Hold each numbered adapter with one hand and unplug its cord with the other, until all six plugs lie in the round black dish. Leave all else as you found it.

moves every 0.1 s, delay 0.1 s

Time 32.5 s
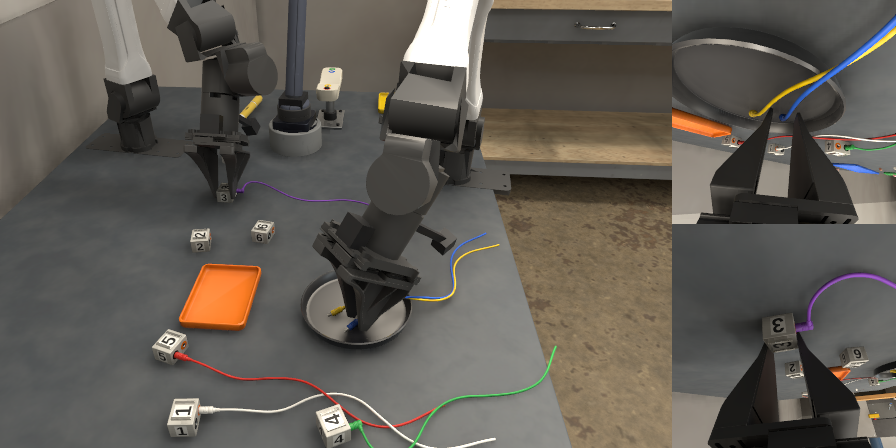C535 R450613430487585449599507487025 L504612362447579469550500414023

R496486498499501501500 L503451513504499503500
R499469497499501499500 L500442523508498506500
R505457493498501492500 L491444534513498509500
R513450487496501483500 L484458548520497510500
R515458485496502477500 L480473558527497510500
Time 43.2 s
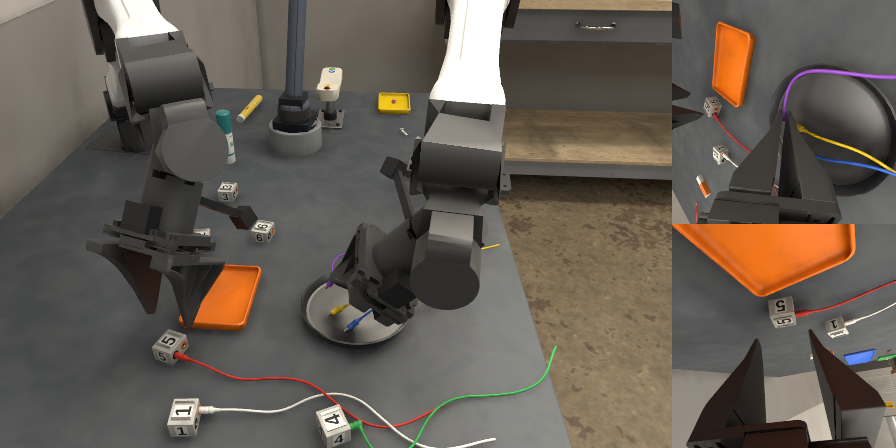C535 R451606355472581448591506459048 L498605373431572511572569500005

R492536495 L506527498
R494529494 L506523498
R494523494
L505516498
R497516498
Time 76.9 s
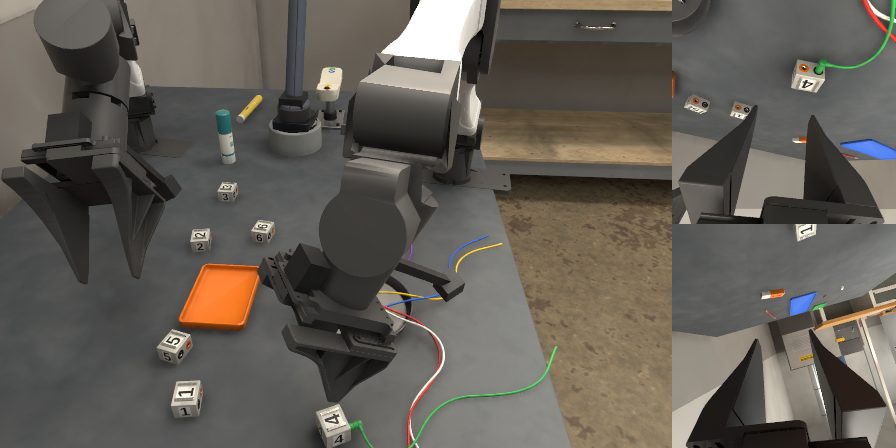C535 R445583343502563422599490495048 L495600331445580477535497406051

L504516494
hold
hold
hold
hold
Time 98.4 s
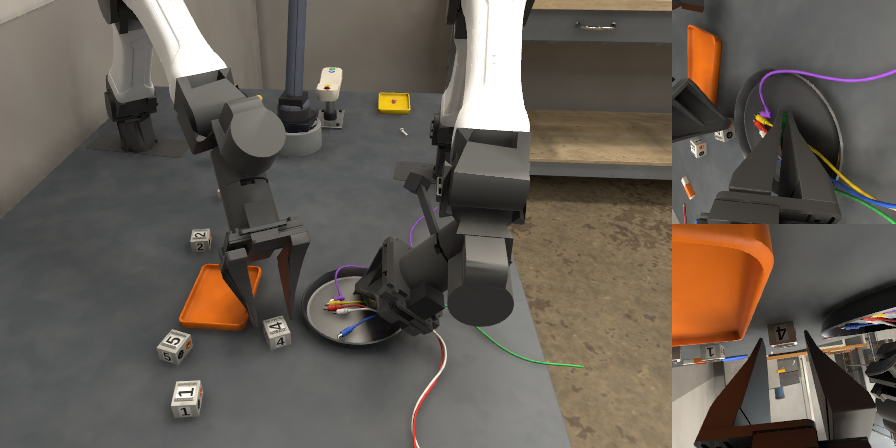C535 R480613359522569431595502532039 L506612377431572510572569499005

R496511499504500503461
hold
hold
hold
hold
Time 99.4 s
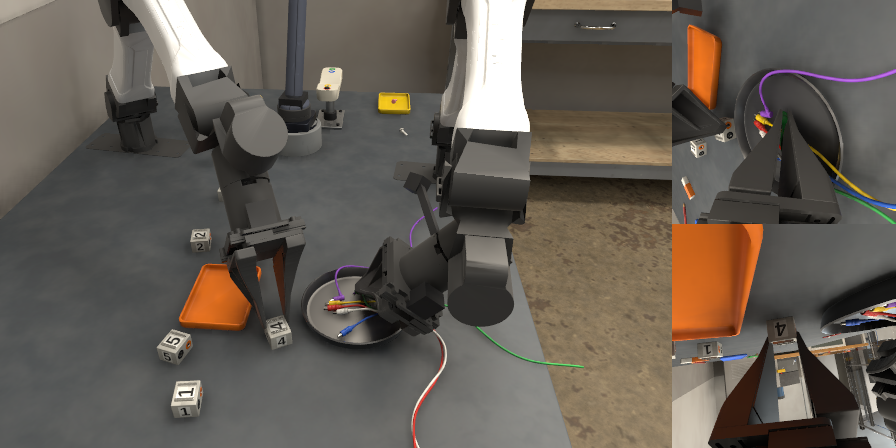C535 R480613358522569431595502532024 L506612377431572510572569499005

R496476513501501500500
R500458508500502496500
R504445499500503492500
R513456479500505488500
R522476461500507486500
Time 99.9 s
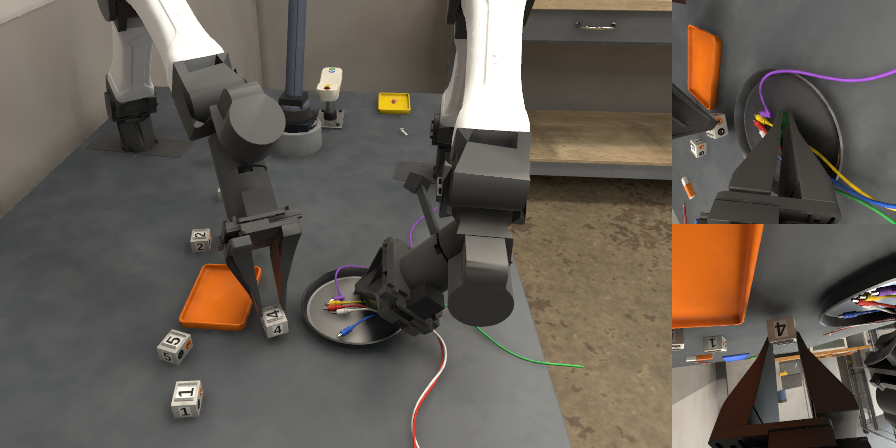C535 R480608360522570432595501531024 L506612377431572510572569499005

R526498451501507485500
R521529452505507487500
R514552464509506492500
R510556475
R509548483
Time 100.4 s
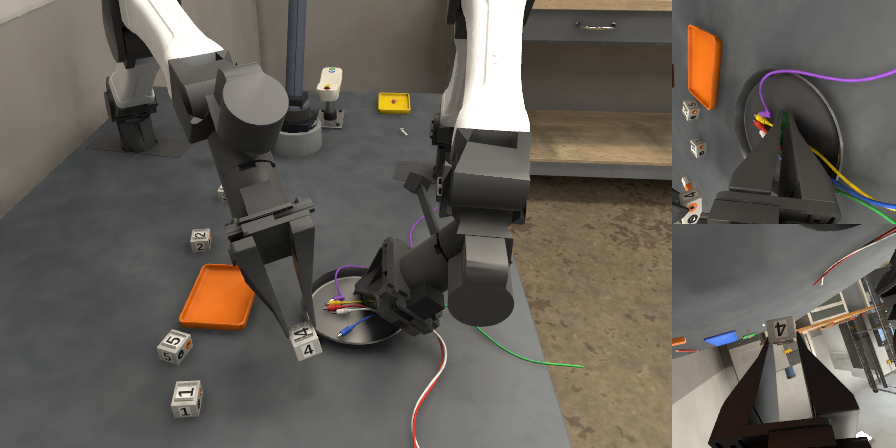C535 R489603341528562427596485524024 L506612377431572510572569499005

R508538489
R504528496
R500524501
hold
hold
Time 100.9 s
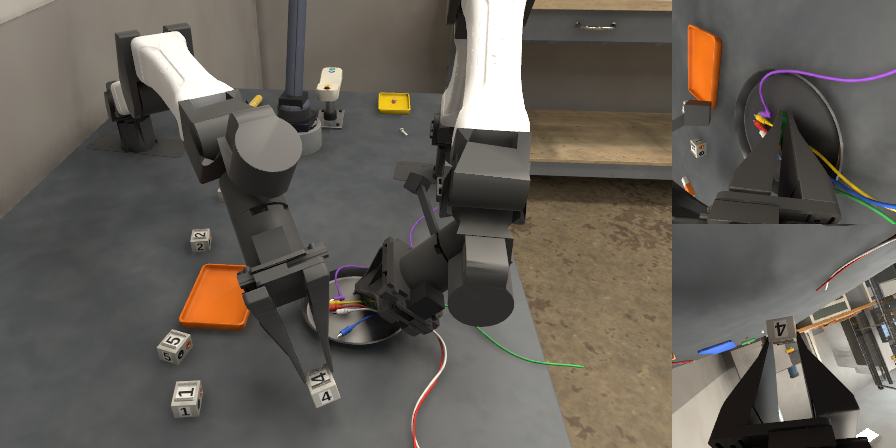C535 R492614336528564429596483523024 L506612377431572510572569499005

hold
R499512500502500499500 L504511501501501498517
hold
hold
hold
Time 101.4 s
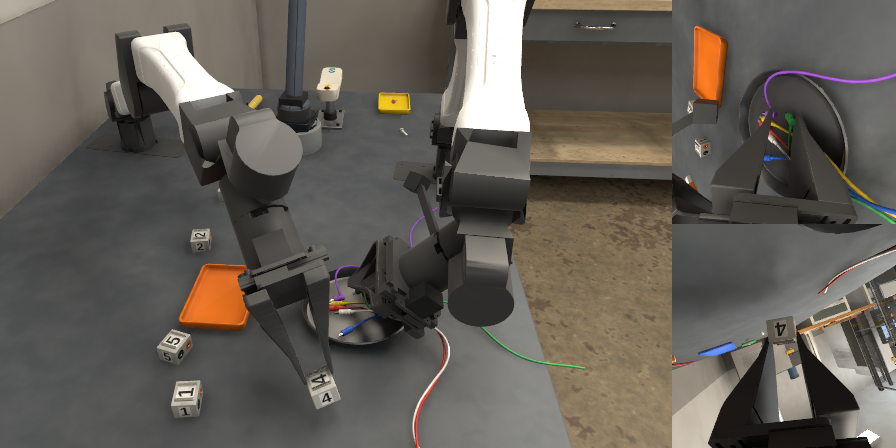C535 R491615337528565430596484523024 L505611377430570510571571500022

L506514501500500496500
hold
L508503499
L511484497498500496500
L515467495497500496513
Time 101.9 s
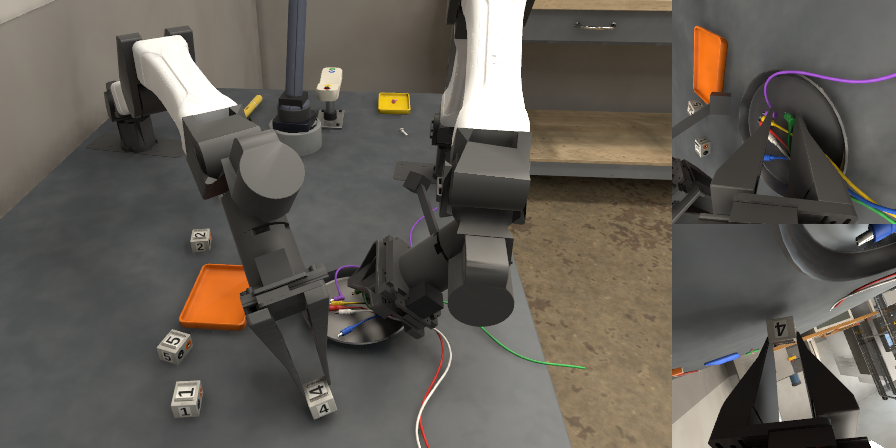C535 R491621339526569432596485522024 L505611377430570510571571500022

L519454494
L519444494496500498531
L517441497
L513445503498501499513
L511453507
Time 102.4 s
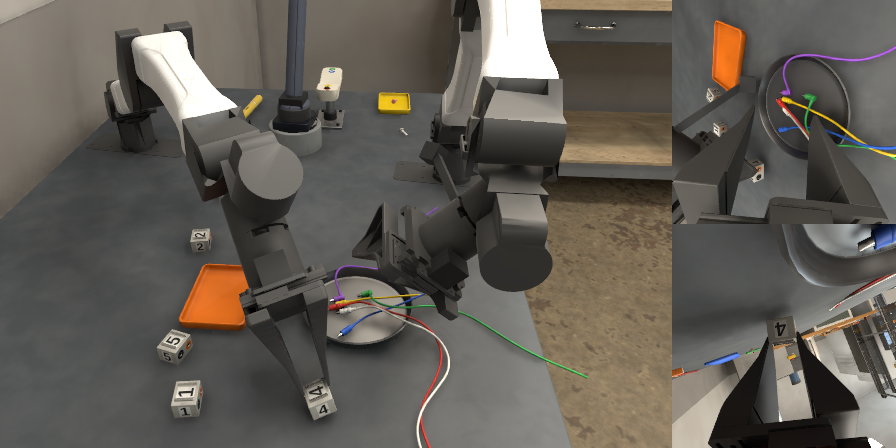C535 R491622338527568432596485522024 L510597373431572507572569498066

L509460509501501499507
L508467508
L507474506
hold
hold
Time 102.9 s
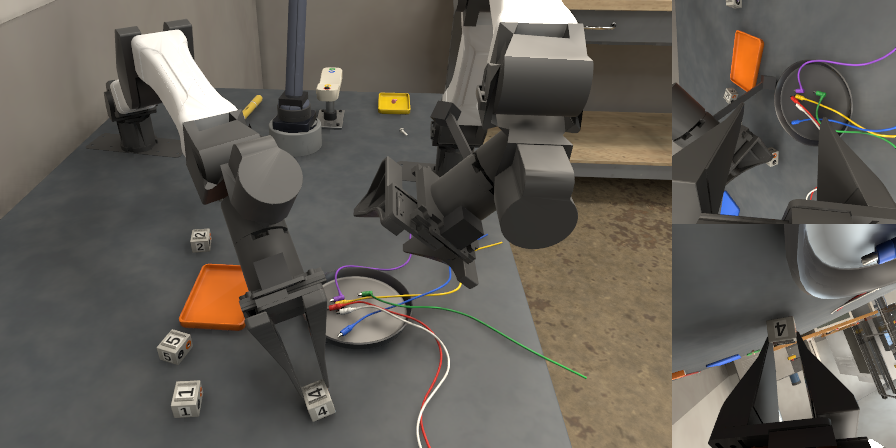C535 R492618336528565430596483523024 L512587375431572509572569499075

hold
R497500503 L504490500
L504490499497500499500
hold
hold
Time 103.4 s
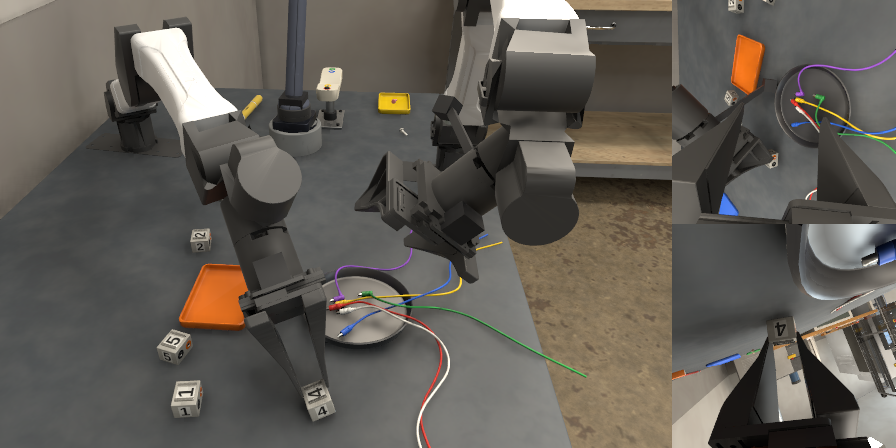C535 R493611334530560426595481524024 L512586376431572511572569500075

hold
R493519509507500503524
hold
hold
hold
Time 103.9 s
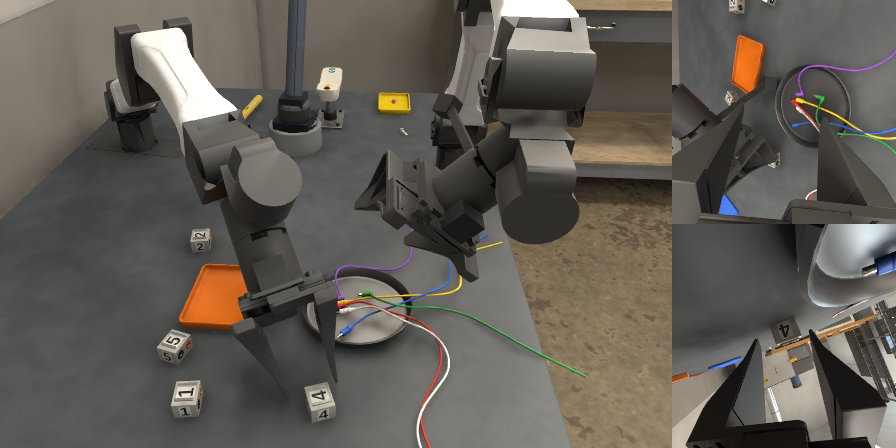C535 R492613336529563428596482523048 L512586376431572511572569500075

hold
hold
R499501500501500499500
R503481495496500496500
R504464496494500495500
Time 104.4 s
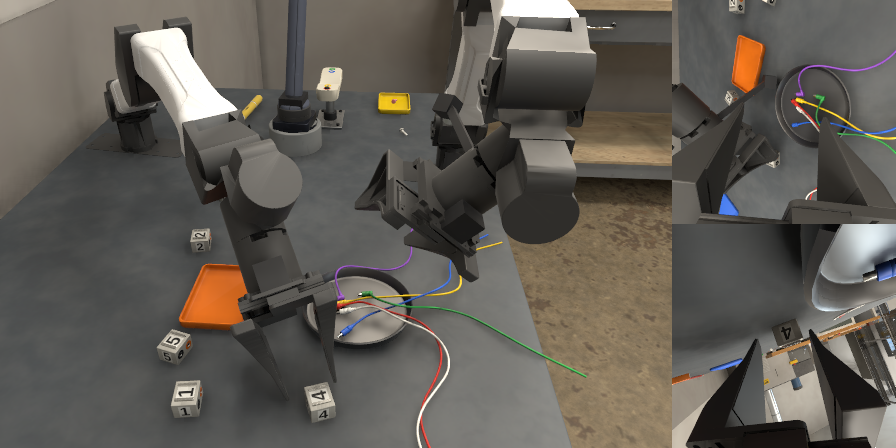C535 R492614336529564428596483523048 L512586376431572511572569500075

R504447503
R502429510492500495512
R500421516
R498425519492501495520
R496438523495501497500
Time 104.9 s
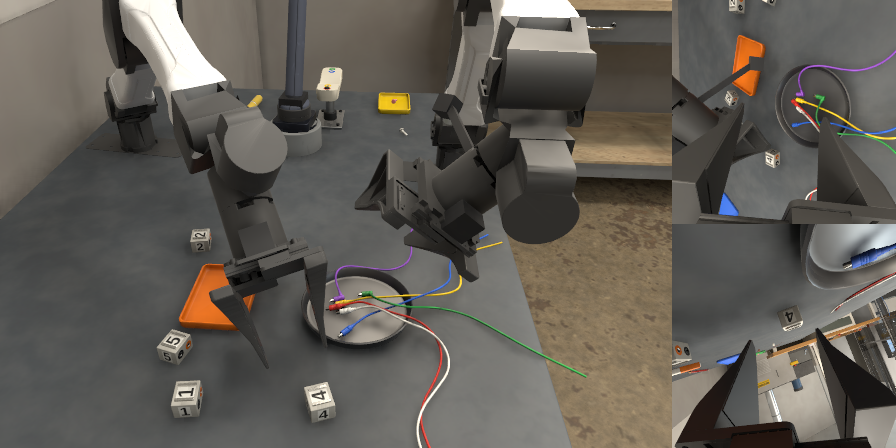C535 R490603340529563428596482524069 L512586376431572511572569500075

R495456522498501499505
R494471518
R493483514
R493491512
hold
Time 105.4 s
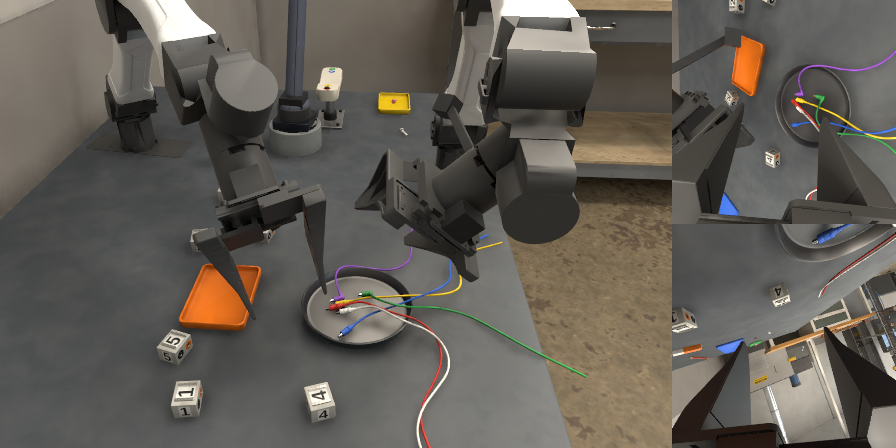C535 R489589346531558425595481525075 L512586376431572511572569500075

hold
hold
hold
hold
hold
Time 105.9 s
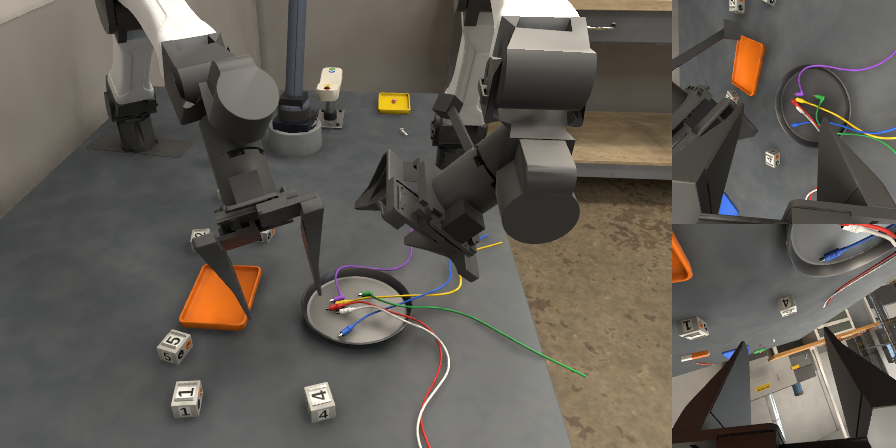C535 R488586347531559425595481525075 L512586376431572511572569500075

hold
hold
hold
hold
hold
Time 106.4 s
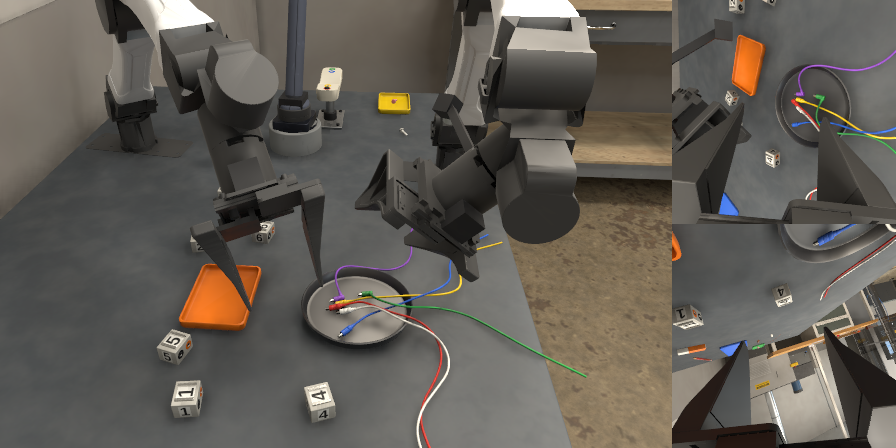C535 R488586348531559426595481525075 L512586376431572511572569500075

hold
hold
hold
hold
hold
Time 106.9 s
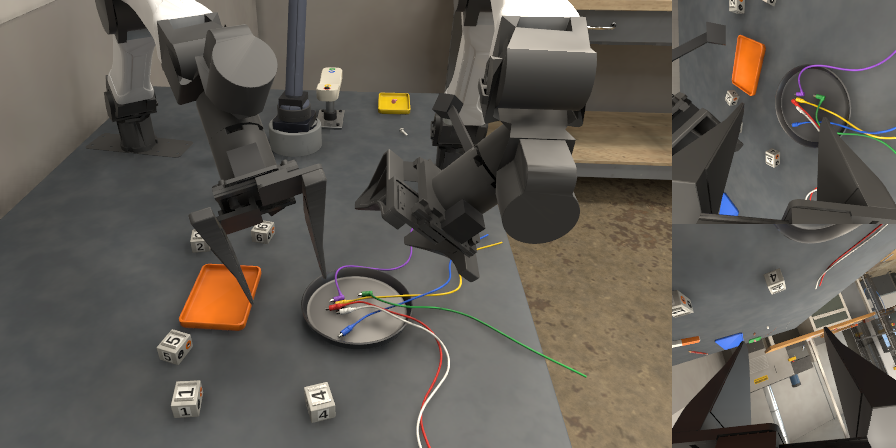C535 R488586348531559426595481525075 L512586376431572511572569500075

done
